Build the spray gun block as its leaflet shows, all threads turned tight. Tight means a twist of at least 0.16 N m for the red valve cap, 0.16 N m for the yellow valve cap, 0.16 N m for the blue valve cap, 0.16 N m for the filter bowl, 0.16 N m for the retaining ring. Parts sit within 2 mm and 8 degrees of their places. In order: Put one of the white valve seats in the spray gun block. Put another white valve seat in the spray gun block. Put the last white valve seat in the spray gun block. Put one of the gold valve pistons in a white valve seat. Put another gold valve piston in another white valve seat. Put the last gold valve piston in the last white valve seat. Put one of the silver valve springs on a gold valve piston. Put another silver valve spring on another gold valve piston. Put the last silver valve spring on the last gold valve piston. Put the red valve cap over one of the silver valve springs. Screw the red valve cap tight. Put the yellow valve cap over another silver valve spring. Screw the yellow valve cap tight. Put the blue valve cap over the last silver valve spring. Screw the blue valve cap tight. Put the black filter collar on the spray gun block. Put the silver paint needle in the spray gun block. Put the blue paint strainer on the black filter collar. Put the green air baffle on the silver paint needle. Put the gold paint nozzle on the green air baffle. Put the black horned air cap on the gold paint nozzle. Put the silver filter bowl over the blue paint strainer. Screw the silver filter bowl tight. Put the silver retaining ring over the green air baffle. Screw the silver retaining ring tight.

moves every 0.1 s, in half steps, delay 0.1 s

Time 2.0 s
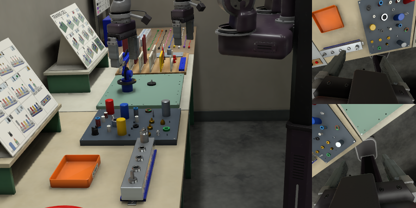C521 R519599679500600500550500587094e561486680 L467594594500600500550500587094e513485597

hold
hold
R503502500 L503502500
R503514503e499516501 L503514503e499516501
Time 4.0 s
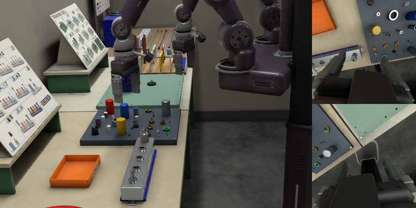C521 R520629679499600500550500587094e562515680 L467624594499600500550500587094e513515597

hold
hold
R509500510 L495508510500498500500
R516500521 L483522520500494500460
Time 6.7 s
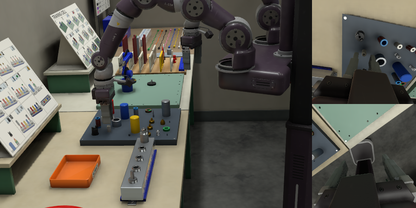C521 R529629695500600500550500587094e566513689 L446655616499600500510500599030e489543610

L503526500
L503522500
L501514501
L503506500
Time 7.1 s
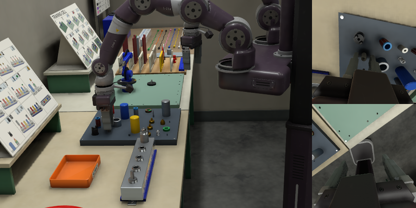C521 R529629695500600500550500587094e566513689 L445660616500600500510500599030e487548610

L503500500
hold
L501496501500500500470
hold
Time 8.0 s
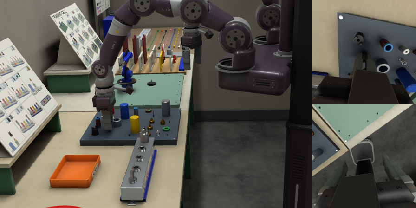C521 R529629695500600500550500587094e566513689 L445661616500600500510500599012e487548610

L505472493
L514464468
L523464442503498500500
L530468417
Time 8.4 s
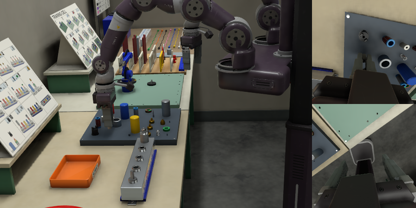C521 R529629695500600500550500587094e566513689 L448655610499600501510499600012e490542606

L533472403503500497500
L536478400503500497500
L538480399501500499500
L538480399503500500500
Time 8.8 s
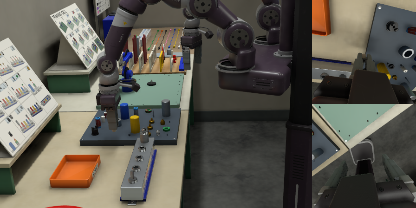C521 R529629695500600500550500587094e566513689 L454651592500600504509496599012e493537595

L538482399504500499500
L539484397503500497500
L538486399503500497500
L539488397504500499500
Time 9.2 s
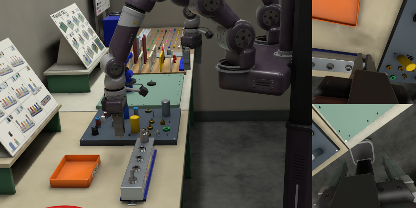C521 R529629695500600500550500587094e566513689 L462648570500600507510493599012e498533581

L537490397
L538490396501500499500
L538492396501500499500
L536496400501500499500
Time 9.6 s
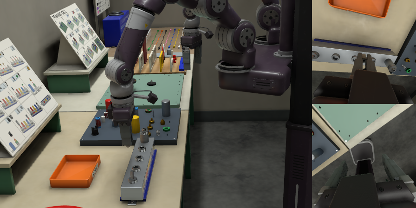C521 R529629695500600500550500587094e566513689 L470645545500599511509489599012e506534563

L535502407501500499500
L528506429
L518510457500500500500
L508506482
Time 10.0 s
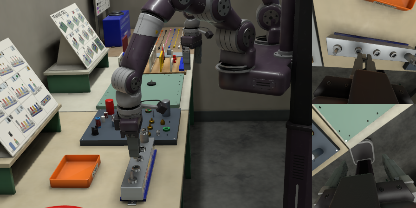C521 R529629695500600501550500587094e566513689 L476647530501599512509488599012e509538554

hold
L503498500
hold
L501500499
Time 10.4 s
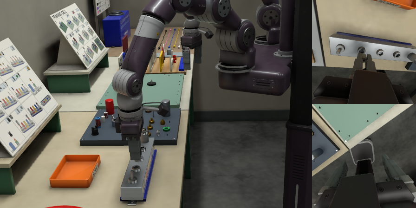C521 R529629695500600500550500587094e566513689 L476647529501599512510488599012e509539554

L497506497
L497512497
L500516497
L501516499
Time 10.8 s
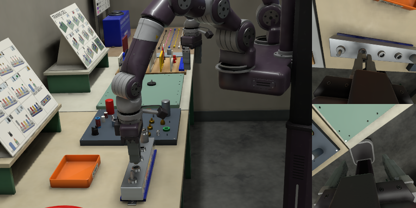C521 R529629695500600501550500587094e566513689 L475650529501599512510488599012e508541553

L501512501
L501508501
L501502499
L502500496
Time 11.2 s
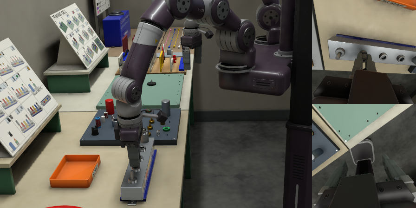C521 R529629695500600500550500587094e566513689 L475652528501599512510488599012e508543552

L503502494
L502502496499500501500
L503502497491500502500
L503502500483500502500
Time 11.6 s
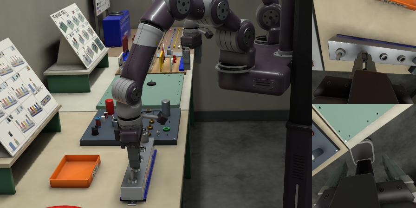C521 R529629695500600500550500587094e566513689 L475653528501599512510488599012e508543552

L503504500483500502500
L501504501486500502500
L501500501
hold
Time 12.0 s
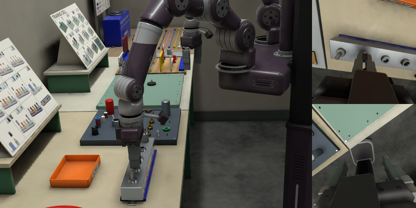C521 R528629695500600501550500587094e566513689 L475654528499600500509500600012e507541555

hold
L503500500
L503504500499500499513
hold
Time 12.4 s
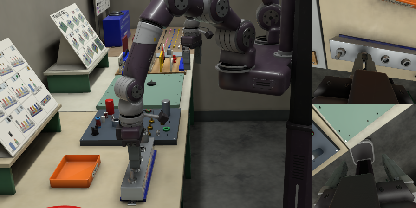C521 R529629695500600500550500587094e566513689 L475654528499600500509500600013e507541555

hold
hold
hold
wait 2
L501482501
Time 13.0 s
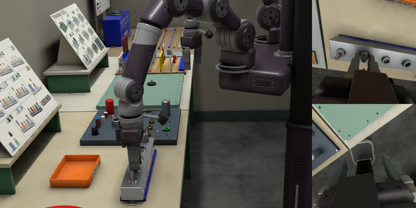C521 R529629695500600501550500587094e566513689 L475655528500600500509500600025e507541555

L503466503
L502456511
L501454526
L500462557
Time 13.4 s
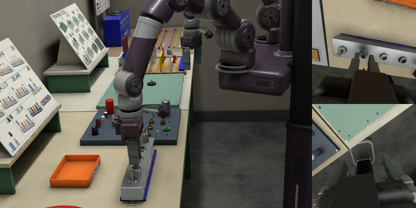C521 R529629695500600501550500587094e566513689 L475649529500600500509500600025e508537557

L498472585500500500505
L497480605500498500500
L497484610
L498488615503496500500
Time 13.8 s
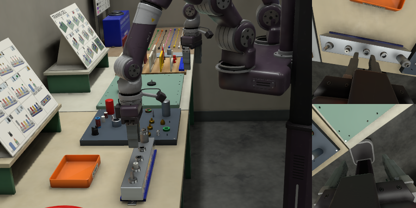C521 R529629695500600501550500587094e566513689 L474643545500600499509501600030e508529568

L498490612
L498494612503496500500
L498496612
L498498615503496500500
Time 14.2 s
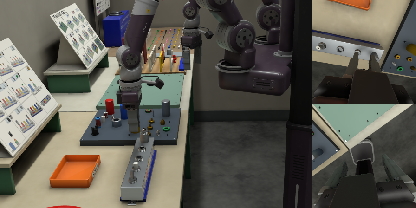C521 R529629695500600501550500587094e566513689 L473641569500600499506501600030e507524582

L498500615
L497502613501496501500
L497504613
L498506612503496500500
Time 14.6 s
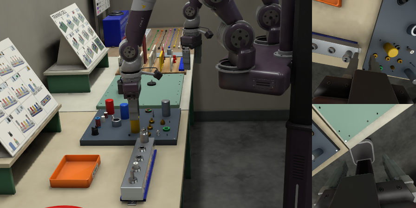C521 R529629695500600501550500587094e566513689 L472642593499600499504501600030e506523596

L498510612
L497516613503498500500
L498524612503498500500
L498534602503496500500
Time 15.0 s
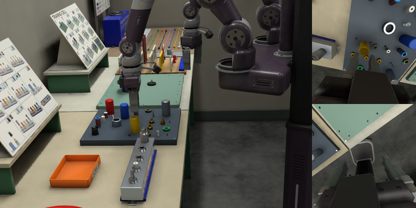C521 R529629695500600501550500587094e566513689 L471645620500600500502500600030e503527614

L498542591
L500542562
L501536531
L501520510
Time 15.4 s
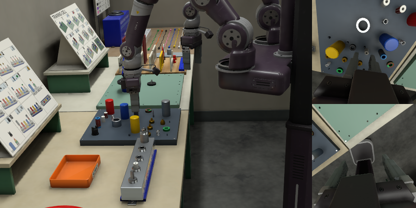C521 R529629696500600500550500587094e566513689 L470653636500600500500500600030e500535624

hold
hold
hold
L503508500
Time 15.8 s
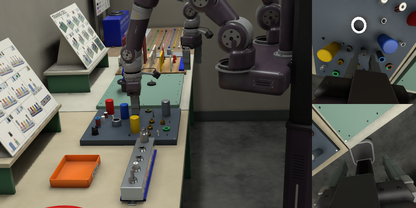C521 R529629695500600501550500587094e566513689 L470655636500600501500499600030e500536624

L503518500
L503524500
L501522499
L501518499
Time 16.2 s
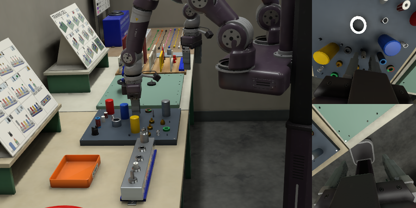C521 R529629695500600500550500587094e566513689 L470658636500600501500499600030e498538625

L503510500
L503504500
hold
hold
